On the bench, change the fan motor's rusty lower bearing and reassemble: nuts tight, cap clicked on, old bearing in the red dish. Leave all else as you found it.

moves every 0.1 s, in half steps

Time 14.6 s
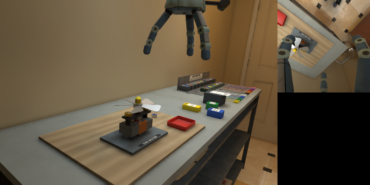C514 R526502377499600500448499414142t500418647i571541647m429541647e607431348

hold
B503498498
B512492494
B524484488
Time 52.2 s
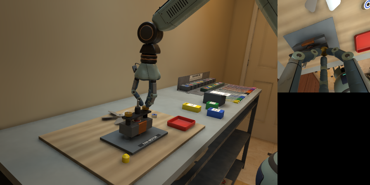C514 R510553434500600500600500494014t500485647i514508647m487508646e575441402

R500510500500556500500
R500512500500498500500
R500508500500438500500
R500508500500396500500
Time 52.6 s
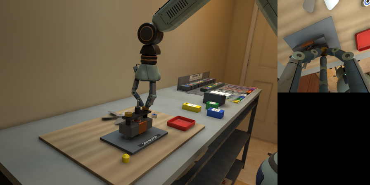C514 R510553434500600500600500509014t500485647i513508647m487506645e574442403

R499508502500380500500
R499508502500378500500i499499499m500502502
R499508502500378500500
R497508501498378499500i500499499m500503502
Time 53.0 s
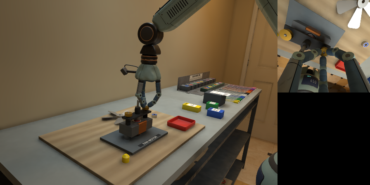C514 R510553434500600500556500583014t500485647i513508647m487505646e575442403

R497508501498376499500
R497508501500376500500i499498499m500504502
R497508501499374502500i499498500
R497508501497374501500i499499500
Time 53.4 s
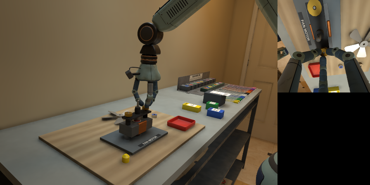C514 R510553434500600500480500598014t500485647i513507646m487506646e574442403

R497508501498378499500m500505502
R498508499500378500500i499500500m500506503
R498508499498376499500
R498508499498376499500m500507503
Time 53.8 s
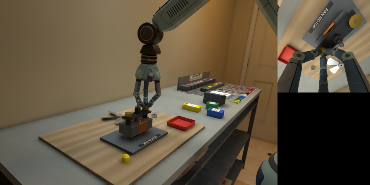C514 R510553434500600501406500535013t500485647i513507647m488505646e575442403

R498510499498376499500i499500500
R498510499498378499500
R498510499498376499500m498508503
R498510499498376499500
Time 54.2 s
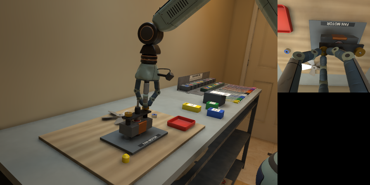C514 R510553434499600500414500450013t500485647i514508647m489506646e575441403

R499510497498376499500i498500499m497509503
R499510497499376497500
R501510498499376497500m496509503
R501510498499378497500i497499499m496509504
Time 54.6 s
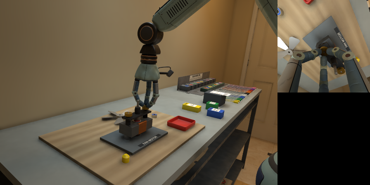C514 R510553434500600500485500401014t500485647i514508647m489506646e575441403

R501508498498378499500m496509504
R501510498498376499500m495509504
R501510498501376498500i496498498
R501510498501396498500m495509504
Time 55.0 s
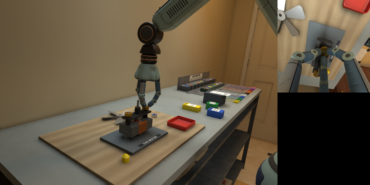C514 R510553434499600500568500426014t500485647i514509647m489507646e575441403

R500510500499440497500i496497498m494509504
hold
R502510501500496500500
Ri496496498m493509504
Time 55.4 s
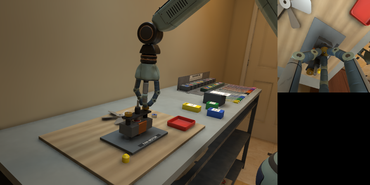C514 R510553434500600499578500438014t500485647i514509647m488508646e575442403

Ri496496497
R501510498i496496497m493508504
Ri496495497
R501508498
